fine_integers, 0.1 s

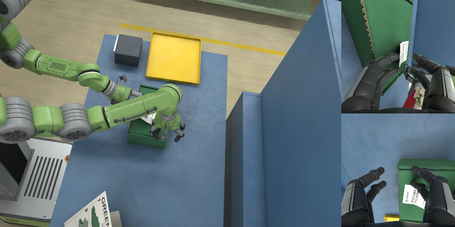R 633 31 919, 12 0 -99, -99 5 -12, 58, tips 18 -37 146, 18 37 147, -18 37 147, -18 -37 146. L 521 113 926, 81 -10 -57, 57 -6 82, 27, tips 19 38 146, 18 -5 146, -18 -6 147, -18 37 146. Base. Camera 555 -567 2064, 6 52 -85, 99 11 13
63306,3147,91891,-21013,22183,-1303,5844,1832,-3734,14643,1842,3710,14678,-1842,3726,14680,-1842,-3704,14629,52108,11328,92645,17112,15366,7903,2674,1855,3761,14622,1842,-513,14561,-1842,-639,14664,-1842,3727,14608,0,0,0

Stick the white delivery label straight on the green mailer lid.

63206,3253,91216,-21024,22203,-1324,5855,1833,-3747,14644,1842,3787,14604,-1842,3781,14605,-1842,-3737,14669,52252,11669,92682,17274,15177,7892,2691,1855,3731,14627,1842,-487,14563,-1842,-574,14583,-1842,3712,14611,-15,0,0
